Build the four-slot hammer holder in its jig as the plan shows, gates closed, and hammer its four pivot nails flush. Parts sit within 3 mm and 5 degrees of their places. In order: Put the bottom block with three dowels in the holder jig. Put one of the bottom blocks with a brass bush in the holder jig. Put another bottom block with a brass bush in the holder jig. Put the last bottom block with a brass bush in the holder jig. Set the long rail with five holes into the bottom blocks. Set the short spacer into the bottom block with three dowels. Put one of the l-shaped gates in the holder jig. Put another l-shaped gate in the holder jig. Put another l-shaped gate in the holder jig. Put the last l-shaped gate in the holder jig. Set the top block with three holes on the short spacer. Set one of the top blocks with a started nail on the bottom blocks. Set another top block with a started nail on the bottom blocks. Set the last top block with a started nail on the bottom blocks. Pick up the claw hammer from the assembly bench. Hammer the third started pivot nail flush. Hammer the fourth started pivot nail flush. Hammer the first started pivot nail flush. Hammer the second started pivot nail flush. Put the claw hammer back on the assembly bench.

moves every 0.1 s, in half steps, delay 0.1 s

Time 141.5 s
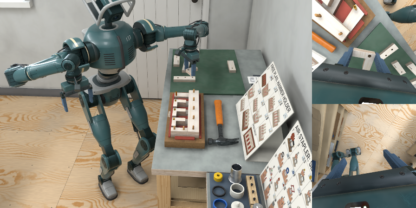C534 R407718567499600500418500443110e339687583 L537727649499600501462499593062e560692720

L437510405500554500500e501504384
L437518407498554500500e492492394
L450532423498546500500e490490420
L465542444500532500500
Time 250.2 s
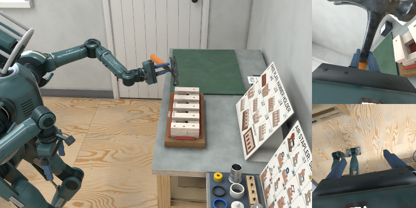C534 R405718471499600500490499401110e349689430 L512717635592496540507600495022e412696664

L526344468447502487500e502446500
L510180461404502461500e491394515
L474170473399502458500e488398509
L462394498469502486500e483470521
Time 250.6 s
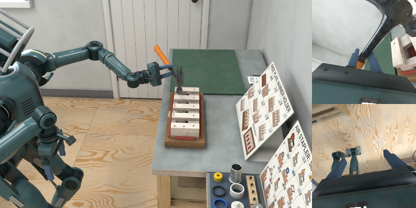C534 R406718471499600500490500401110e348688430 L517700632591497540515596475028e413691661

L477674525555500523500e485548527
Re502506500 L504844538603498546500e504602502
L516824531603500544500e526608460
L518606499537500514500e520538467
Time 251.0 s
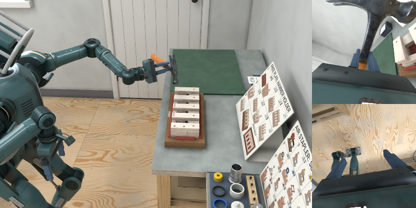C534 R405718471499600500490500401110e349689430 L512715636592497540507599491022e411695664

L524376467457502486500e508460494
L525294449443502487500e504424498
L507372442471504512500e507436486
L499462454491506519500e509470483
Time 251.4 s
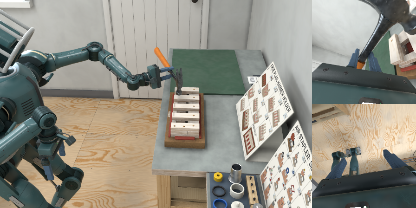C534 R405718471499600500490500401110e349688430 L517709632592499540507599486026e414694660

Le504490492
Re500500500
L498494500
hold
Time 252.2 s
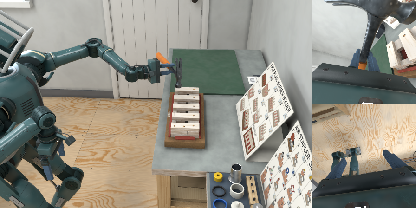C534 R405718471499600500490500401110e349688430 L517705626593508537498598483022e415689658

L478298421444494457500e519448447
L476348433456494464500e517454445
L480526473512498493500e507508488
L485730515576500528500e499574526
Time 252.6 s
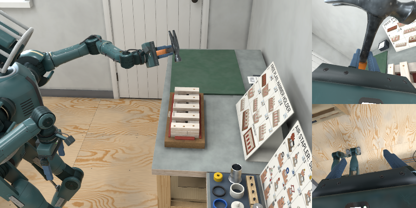C534 R405718471499600500490500401110e349688430 L514671612591499541523584451022e418680648

L502850538609500546500e507612514
L512808529597500543500e515610473
L520558495519500509500e509526479
L522326469443500481500e500440496
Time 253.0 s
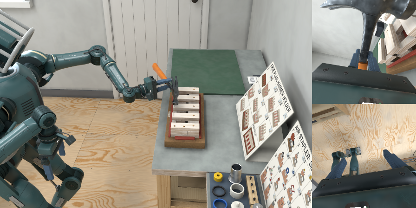C534 R405718471499600500490499401110e349689430 L513724617592494539503600509029e419698649

L506162472401498457500e492384504
L473188483403500457500e488396501
L464428508477502489500e485478527
L481696527560500527500e490562539
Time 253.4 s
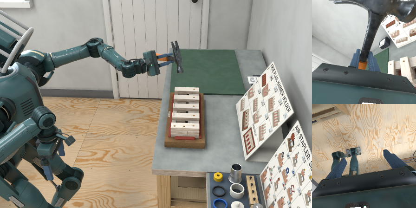C534 R405718471499600500490500401110e349688430 L514676612591497541523588457023e419682648

L506850538605498548500e507610512
L514810527598500541500e514606471
L518562495522502507500e511526477
L520320469443502481500e502440496
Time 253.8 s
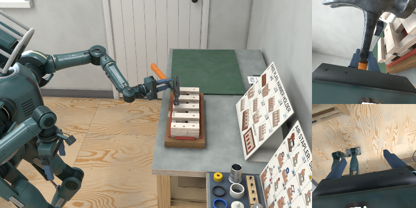C534 R405718471499600500490500401110e349689430 L513729618592495539501599511030e419699649

L506164466401500457500e494388502
L477184475403500457500e490396497
L466426504477500489500e489476519
L481696525562500527500e492562535
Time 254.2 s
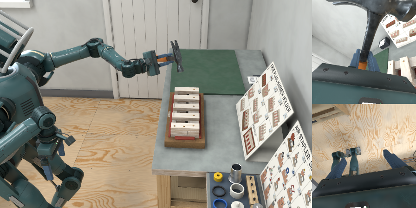C534 R405718471499600500490500401110e349688430 L514676612591497541522587456023e419682648

Re500502500 L506854538607500548500e505612510
L514808527598502541500e514602471
L516564495523500509500e513526473
L522348465449502489500e504444492
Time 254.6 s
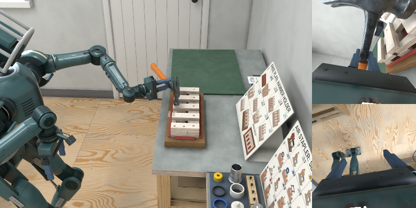C534 R405718471499600500490499401110e349688430 L513725618592493539503600509028e419699650

L517314447446502493500
L499422440473506514500
L496504458493504518500
L501504484
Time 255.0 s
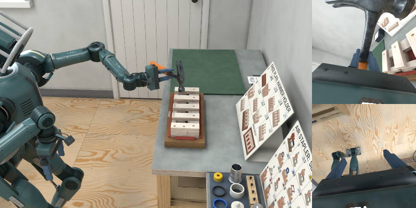C534 R405718471499600500490500401110e349688430 L515704607592508538499598482022e421689645

hold
hold
L488426509475498481500
L477354515454496465500e485464527
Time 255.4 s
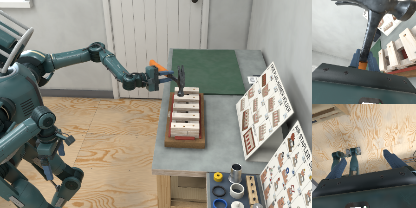C534 R405718471499600500490500401110e349688430 L516704606592509538498598482022e420689646

L467308520443494455500e485448521
L467354518456496464500e487464517
L477538525514498495500e488518533
L486734535576498526500e494574534
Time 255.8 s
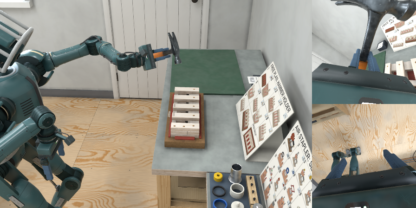C534 R405718471499600500490500401110e349688430 L510673610592499540522584451022e418681649

Re500500500 L504852538609498546500e506610506
L518810529598500541500e516606467
L526560497519500509500e511522475
L525320473443500479500e502438496
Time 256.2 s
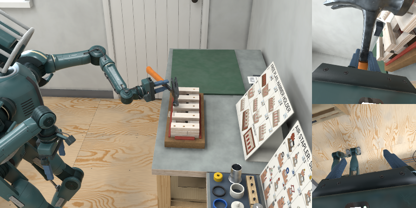C534 R405718471499600500490500401110e349688430 L511727617593495537502600509029e419699651

L502164466401498457500e494388504
L468188474404500459500e490402501
L462430500477502491500e489478519
L479702525562500527500e492560533
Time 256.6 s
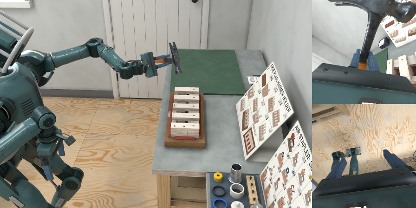C534 R405718471499600500490500401110e349688430 L510673611591496540524585454022e417683651

L508856540607498546500e506612504
L520808529598500541500e516606465
L524562497523500509500e511526475
L524324469445502479500e502440496
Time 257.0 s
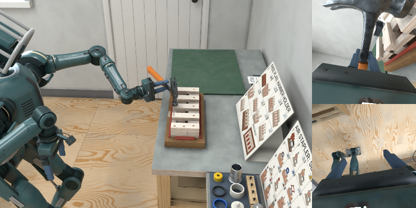C534 R405718471499600500490500401110e349688430 L511731617592496538500599511032e419700649

L504168466401500457500e492388508
L470186474403502457500e490398501
L462430500479500489500e489480519
L479700525564500526500e495562526
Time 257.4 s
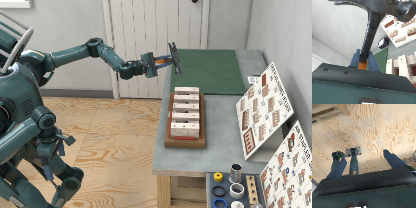C534 R405718471499600500490500401110e349688430 L510674611592496540524585454022e417683651

Re502504500 L508854538607498548500e506610504
L518810529598500541500e516606465
L524560497520500507500e511526475
Re498496500 L528348470451502487500e502446494
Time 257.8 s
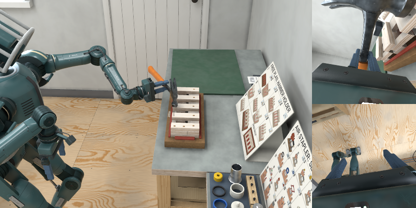C534 R405718471499600500490500401110e349689430 L511731617592494538502599511032e419700649

L527308452448502493500e505422488
L511406447473504516500
L504488460493504518500
hold
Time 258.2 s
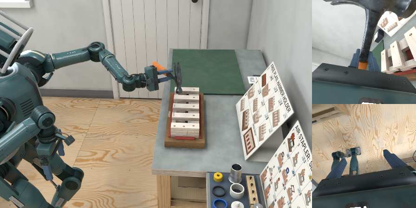C534 R405718471499600500490500401110e349688430 L515704608593505537502598482023e420690647

L500494500500500500500
hold
hold
L490428509475498481500
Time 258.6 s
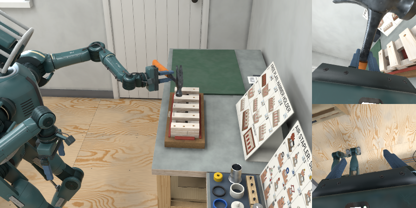C534 R405718471499600500490500401110e349688430 L516704607593509537498598483022e420689646

L483356517452496465500e487464523
L477314523442494457500e485454521
L477362523456496464500e489468515
L484542529514498493500e488520533
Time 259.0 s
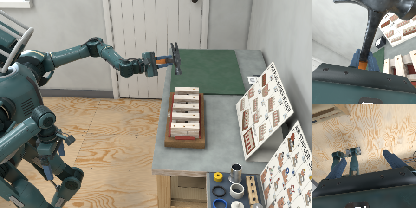C534 R405718471499600500490500401110e349688430 L513681610592501538517589457022e419683649

L488734535576498526500e496574530
L504852534609498546500e508610498
L515810523598498541500e520608457
L522558495518500507500e511526475
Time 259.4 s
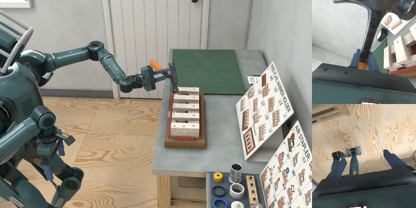C534 R405718471499600500490500401110e349688430 L511716617593496538507600494022e418695653

L523320473443500481500e502440498
L504170468402500461500e493388510
L471184480404502459500e486396509
L462422506477502489500e487474523
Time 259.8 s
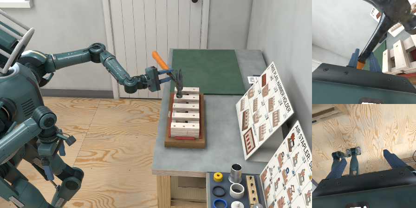C534 R406718471499600500490500401110e349688430 L516696613592497539515595472027e419689650

L479698525563500524500e494562528
L510856533607498546500e508612498
L517808525598500539500e518608461
L520558495522500507500e514526469
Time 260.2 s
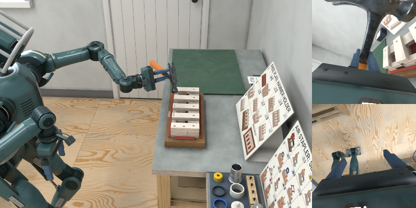C534 R405718471499600500490500401110e349688430 L511716617592497538506600493022e418695653

L520326467443502483500e500436500
L504170466402502459500e491386515
L471184478404502459500e488398507
L464428502477500491500e489478519
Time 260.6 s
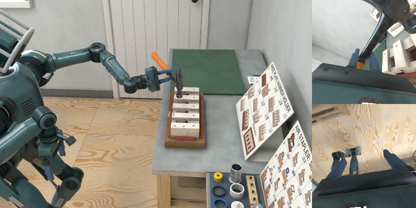C534 R406718471499600500490500401110e349688430 L515696613592496539516595472027e419689650

L483698523562500527500e495562524
L510856533607498546500e508612498
L517808525600500538500e518608459
L520558495522502507500e511526475
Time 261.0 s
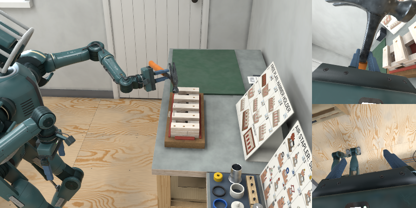C534 R405718471499600500490500401110e349688430 L511717617592497538506600493022e418695653

L522344467449504485500e502446498
L517304447443502491500e502420496
L501406440473504516500e509450475
L498482458493504518500
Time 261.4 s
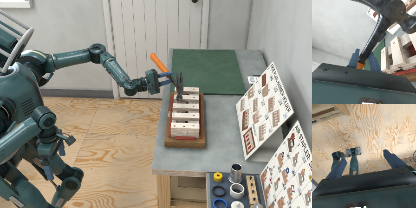C534 R405718471499600500490500401110e349688430 L516706612593499537507598484024e419692649

hold
hold
hold
L490428505477498481500
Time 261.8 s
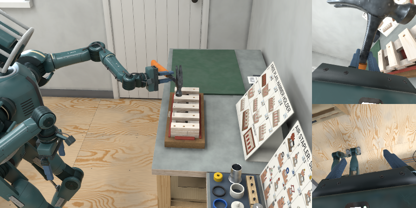C534 R405718471499600500490500401110e349688430 L515705607593508536498598482022e420689646

L483362511454494467500e491468515
L477324515442492459500e489458513
L477368515456494466500e490466509
L481542521514498493500e491522527
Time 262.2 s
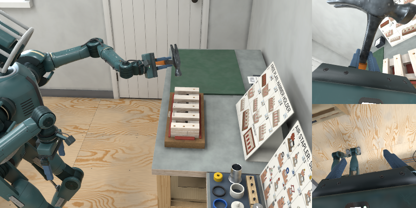C534 R405718471499600500490500401110e349688430 L513682609592501538517588456022e419684649

L488736531576500526500e496578530
L504854534609498546500e510614493
L517810525598498541500e519608453
L524560493520500507500e512524469
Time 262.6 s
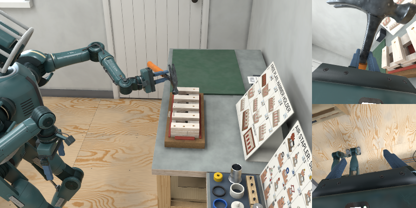C534 R405718471499600500490500401110e349688430 L511725616592495538504600503024e420700648

L522326471443502483500e500436502
L504166470402502461500e491384519
L469186484404502461500e485400517
L460428506477502489500e485474527
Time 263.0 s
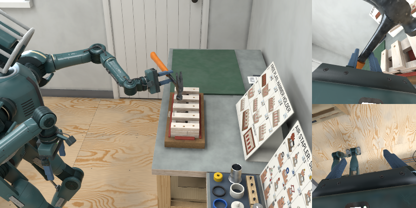C534 R405718471499600500490500401110e349688430 L515697612592496539516595472028e419689649

L479700527562500527500e494562528
L510854533607500548500e508612498
L519808525598500539500e516608459
L522558495520500505500e512524469
